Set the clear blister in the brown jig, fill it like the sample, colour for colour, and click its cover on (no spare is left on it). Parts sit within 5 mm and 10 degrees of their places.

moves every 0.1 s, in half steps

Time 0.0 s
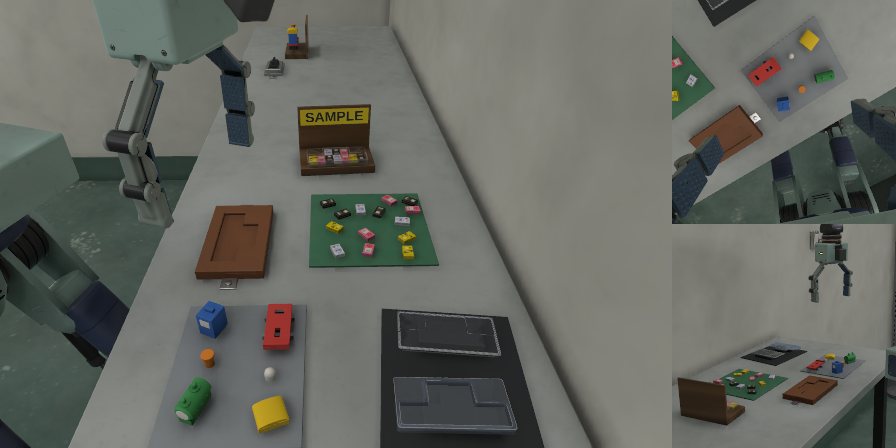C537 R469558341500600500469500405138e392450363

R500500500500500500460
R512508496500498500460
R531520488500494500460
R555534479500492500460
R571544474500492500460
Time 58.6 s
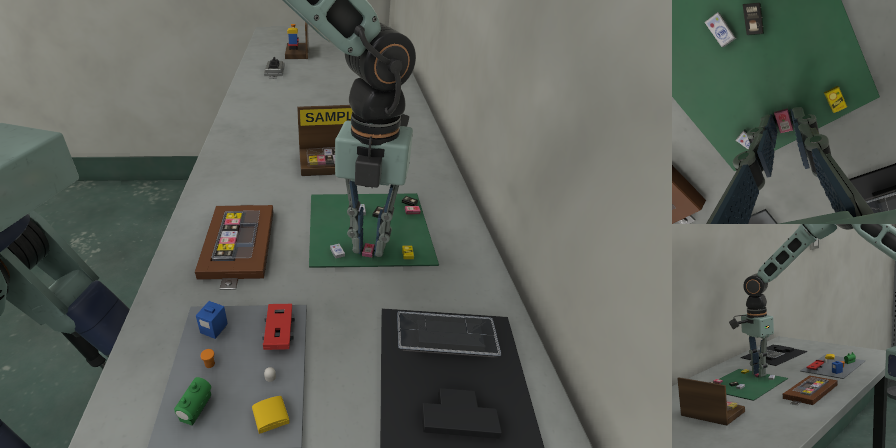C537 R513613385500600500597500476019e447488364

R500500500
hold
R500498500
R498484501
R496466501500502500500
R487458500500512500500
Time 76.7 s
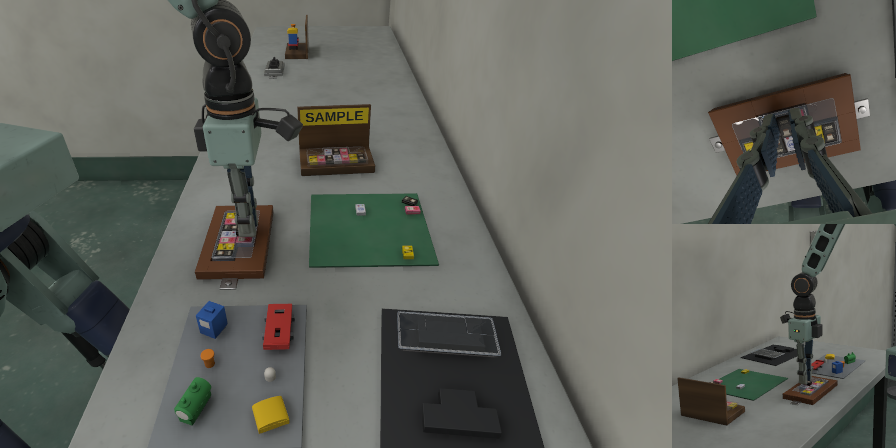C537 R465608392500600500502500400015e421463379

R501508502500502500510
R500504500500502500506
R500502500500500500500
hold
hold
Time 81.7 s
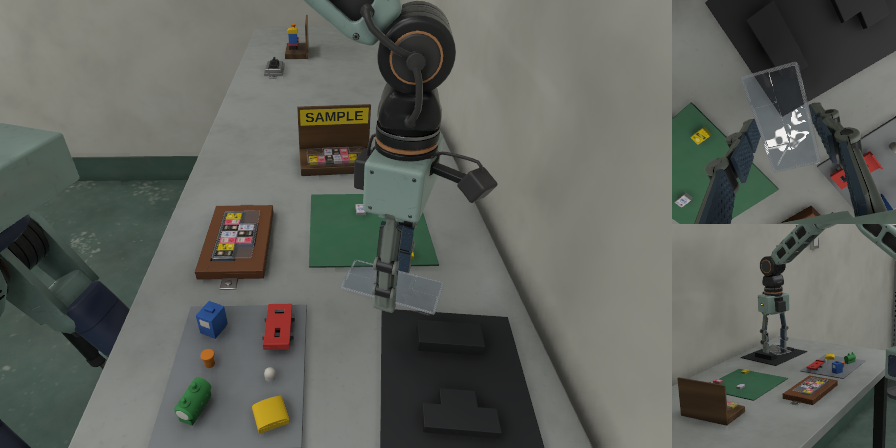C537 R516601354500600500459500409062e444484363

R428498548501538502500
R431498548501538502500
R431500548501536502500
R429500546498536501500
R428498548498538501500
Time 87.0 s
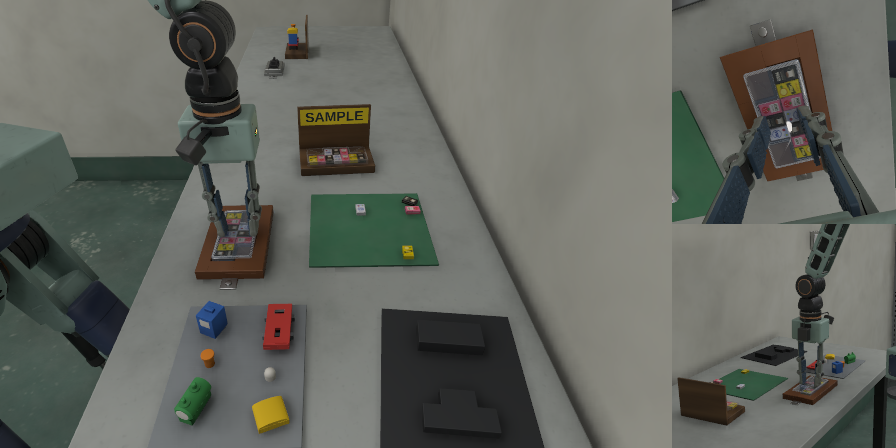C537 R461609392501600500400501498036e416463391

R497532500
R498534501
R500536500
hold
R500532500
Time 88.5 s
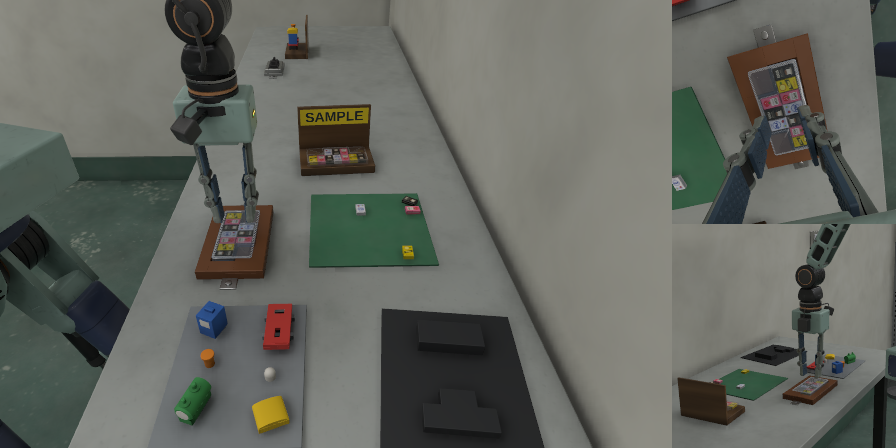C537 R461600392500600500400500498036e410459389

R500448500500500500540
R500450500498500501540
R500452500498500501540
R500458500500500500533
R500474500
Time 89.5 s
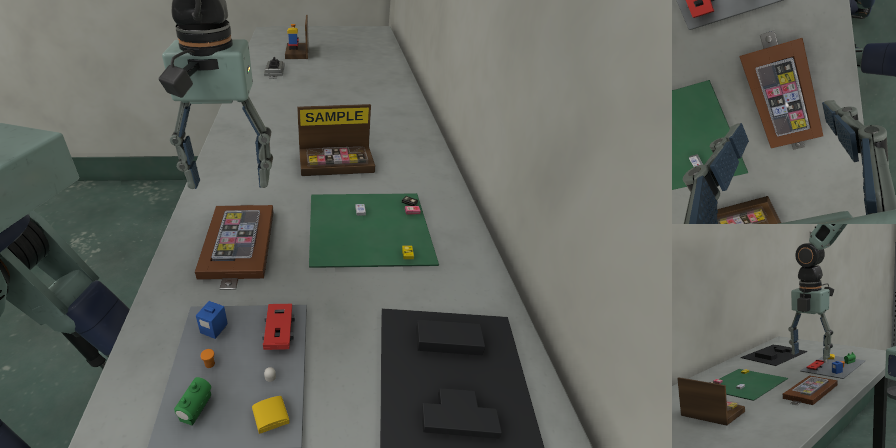C537 R461587392500600500400500498090e400454384

hold
hold
hold
hold
hold
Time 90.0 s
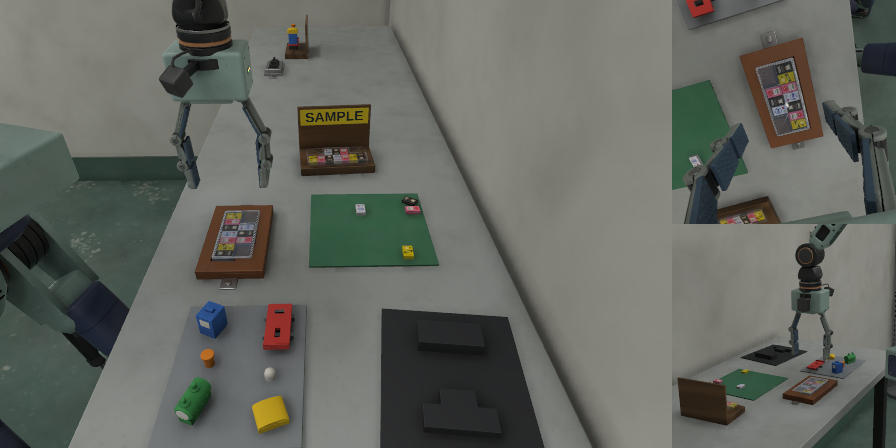C537 R461587392500600500400500498090e400454384

done
